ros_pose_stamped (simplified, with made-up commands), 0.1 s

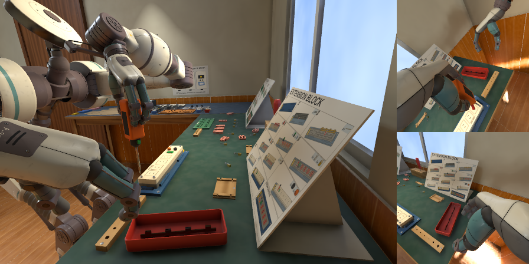R 732 -437 153, -15 40 -90, 94 33 0, 80, tips 21 8 153, 30 108 155, 6 108 155. L 624 -182 224, -3 1 -100, -92 40 3, 36, tips 21 -29 153, 29 -85 154, 6 -86 154. Base. Camera 975 -629 329, -33 90 -28, 95 32 -6
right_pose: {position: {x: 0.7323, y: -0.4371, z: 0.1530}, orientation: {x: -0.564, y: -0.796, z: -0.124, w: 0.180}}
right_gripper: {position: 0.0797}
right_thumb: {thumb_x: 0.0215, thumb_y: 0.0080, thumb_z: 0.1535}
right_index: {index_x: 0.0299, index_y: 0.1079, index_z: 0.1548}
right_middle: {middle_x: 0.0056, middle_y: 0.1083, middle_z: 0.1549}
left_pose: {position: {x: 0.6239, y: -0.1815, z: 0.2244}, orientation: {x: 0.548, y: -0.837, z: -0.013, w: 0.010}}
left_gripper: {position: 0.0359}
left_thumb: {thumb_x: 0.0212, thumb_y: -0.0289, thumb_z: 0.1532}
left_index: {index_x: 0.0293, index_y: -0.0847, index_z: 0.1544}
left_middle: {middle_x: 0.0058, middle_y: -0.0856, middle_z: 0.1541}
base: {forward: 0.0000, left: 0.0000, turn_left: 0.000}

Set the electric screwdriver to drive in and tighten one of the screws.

right_pose: {position: {x: 0.7322, y: -0.4368, z: 0.1533}, orientation: {x: -0.564, y: -0.796, z: -0.124, w: 0.180}}
right_gripper: {position: 0.0798}
right_thumb: {thumb_x: 0.0215, thumb_y: 0.0079, thumb_z: 0.1535}
right_index: {index_x: 0.0300, index_y: 0.1081, index_z: 0.1547}
right_middle: {middle_x: 0.0057, middle_y: 0.1084, middle_z: 0.1549}
left_pose: {position: {x: 0.6239, y: -0.1815, z: 0.2214}, orientation: {x: 0.548, y: -0.837, z: -0.013, w: 0.010}}
left_gripper: {position: 0.0210}
left_thumb: {thumb_x: 0.0244, thumb_y: -0.0599, thumb_z: 0.1441}
left_index: {index_x: 0.0291, index_y: -0.0648, index_z: 0.1484}
left_middle: {middle_x: 0.0058, middle_y: -0.0738, middle_z: 0.1497}
base: {forward: -0.0002, left: 0.0001, turn_left: 0.000}
